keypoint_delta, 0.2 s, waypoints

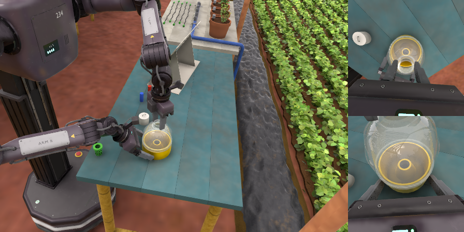R -36 776 684, 71 67 21, 29 0 -96, 110. L 4 650 697, 0 100 0, 57 0 -82, 39. Base. Camera 802, 6 66 75, 100 -10 0

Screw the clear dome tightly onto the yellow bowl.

R500500500 L499501500494500509507499491 B500500500
